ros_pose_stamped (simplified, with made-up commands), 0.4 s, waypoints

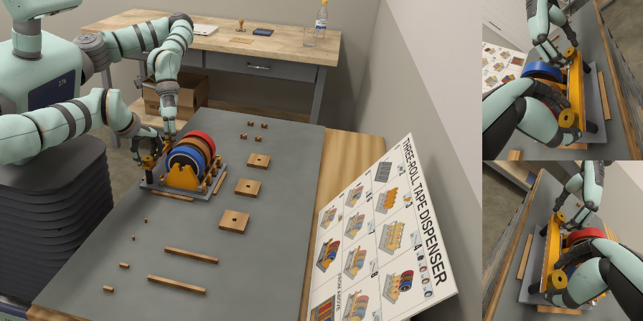R 444 -65 99, 0 -2 -100, 46 89 -2, 30, tips 12 18 104, 20 60 105, 5 61 105. L 446 67 99, 0 2 -100, -55 84 2, 30, tips 13 -18 104, 20 -61 105, 5 -60 105. Base. Camera 853 -788 621, -18 82 -54, 97 25 5
right_pose: {position: {x: 0.4441, y: -0.0647, z: 0.0994}, orientation: {x: 0.236, y: 0.972, z: -0.008, w: 0.000}}
right_gripper: {position: 0.0304}
right_thumb: {thumb_x: 0.0121, thumb_y: 0.0176, thumb_z: 0.1042}
right_index: {index_x: 0.0205, index_y: 0.0598, index_z: 0.1052}
right_middle: {middle_x: 0.0054, middle_y: 0.0614, middle_z: 0.1049}
left_pose: {position: {x: 0.4459, y: 0.0672, z: 0.0991}, orientation: {x: -0.285, y: 0.959, z: 0.009, w: 0.000}}
left_gripper: {position: 0.0297}
left_thumb: {thumb_x: 0.0130, thumb_y: -0.0184, thumb_z: 0.1042}
left_index: {index_x: 0.0200, index_y: -0.0608, index_z: 0.1053}
left_middle: {middle_x: 0.0052, middle_y: -0.0605, middle_z: 0.1053}
base: {forward: 0.0000, left: 0.0000, turn_left: 0.000}

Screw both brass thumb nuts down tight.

right_pose: {position: {x: 0.4452, y: -0.0641, z: 0.0998}, orientation: {x: -0.182, y: 0.983, z: -0.002, w: -0.001}}
right_thumb: {thumb_x: 0.0118, thumb_y: 0.0171, thumb_z: 0.1043}
right_index: {index_x: 0.0205, index_y: 0.0606, index_z: 0.1053}
right_middle: {middle_x: 0.0054, middle_y: 0.0610, middle_z: 0.1053}
left_pose: {position: {x: 0.4473, y: 0.0664, z: 0.0995}, orientation: {x: -0.654, y: 0.757, z: 0.004, w: 0.003}}
left_gripper: {position: 0.0307}
left_thumb: {thumb_x: 0.0129, thumb_y: -0.0174, thumb_z: 0.1042}
left_index: {index_x: 0.0198, index_y: -0.0610, index_z: 0.1053}
left_middle: {middle_x: 0.0052, middle_y: -0.0600, middle_z: 0.1053}
